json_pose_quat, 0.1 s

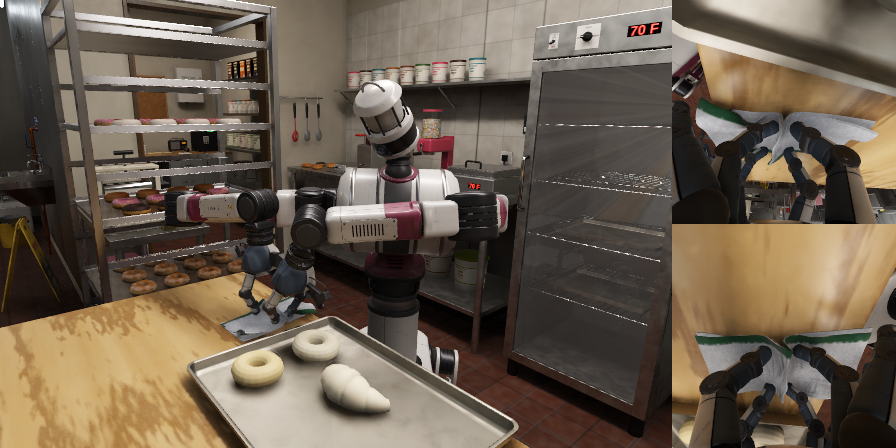R 414 -300 918, 8 4 -100, -84 55 -4, 24, tips 0 -24 144, 23 100 132, 0 18 145, -23 98 134. L 462 -246 918, -19 -33 -93, 83 -55 2, 11, tips 0 16 144, 23 -100 131, 0 -13 145, -23 -99 132. Camera 1336 -10 1350, -96 -13 -24, -13 99 0
{"right": {"position": [0.414, -0.300, 0.918], "rotation": [0.043, -0.476, 0.878, 0.000], "gripper": 0.024, "thumb": [0.000, -0.024, 0.144], "index": [0.023, 0.100, 0.132], "middle": [0.000, 0.018, 0.145], "ring": [-0.023, 0.098, 0.134]}, "left": {"position": [0.462, -0.246, 0.918], "rotation": [0.101, 0.866, 0.461, -0.163], "gripper": 0.011, "thumb": [0.000, 0.016, 0.144], "index": [0.023, -0.100, 0.131], "middle": [0.000, -0.013, 0.145], "ring": [-0.023, -0.099, 0.132]}}

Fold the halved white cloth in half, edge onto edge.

{"right": {"position": [0.415, -0.301, 0.914], "rotation": [0.041, -0.476, 0.878, 0.002], "gripper": 0.029, "thumb": [0.000, -0.023, 0.145], "index": [0.023, 0.102, 0.129], "middle": [0.000, 0.024, 0.146], "ring": [-0.023, 0.103, 0.129]}, "left": {"position": [0.461, -0.247, 0.913], "rotation": [0.098, 0.867, 0.461, -0.165], "gripper": 0.014, "thumb": [0.000, 0.017, 0.145], "index": [0.023, -0.101, 0.131], "middle": [0.000, -0.015, 0.146], "ring": [-0.023, -0.101, 0.130]}}
